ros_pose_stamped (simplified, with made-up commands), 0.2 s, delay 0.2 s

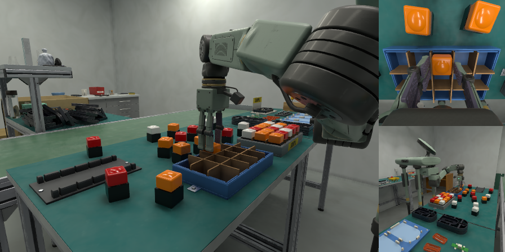R 497 150 74, 1 -1 -100, 2 -100 1, 47. Base. Camera 158 624 241, 65 -73 -21, -74 -67 0
pose: {position: {x: 0.4968, y: 0.1501, z: 0.0737}, orientation: {x: 1.000, y: 0.010, z: 0.004, w: 0.003}}
gripper: {position: 0.0471}
base: {forward: 0.0000, left: 0.0000, turn_left: 0.000}

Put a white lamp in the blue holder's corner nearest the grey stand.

pose: {position: {x: 0.5134, y: 0.1478, z: 0.1113}, orientation: {x: 1.000, y: 0.005, z: 0.005, w: 0.003}}
gripper: {position: 0.0521}
